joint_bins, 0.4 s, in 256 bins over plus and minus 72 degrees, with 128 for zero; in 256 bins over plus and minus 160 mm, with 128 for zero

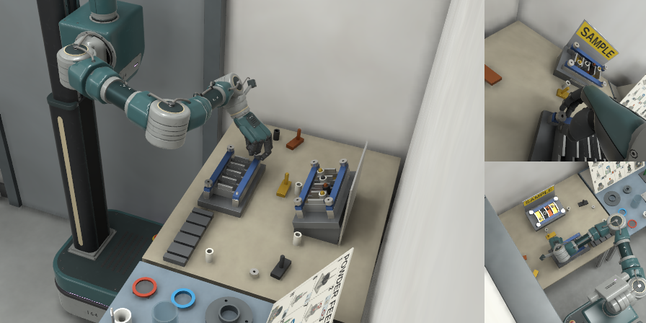R joints 89 24 -103 111 47 -88 107, 522 12 79, 1 0 -100, 97 -25 1, 16, tips 12 31 124, 23 66 125, 6 59 123, -10 43 56, -22 42 51. Torso joints 634. Base. Camera 908 -1338 1170, -24 74 -63, 94 34 5

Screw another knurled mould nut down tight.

128 128 128 128 128 128 128 82 130 124 129 128 128 128 128 136 130 128 127 133 128 126 133 128 128 128 128
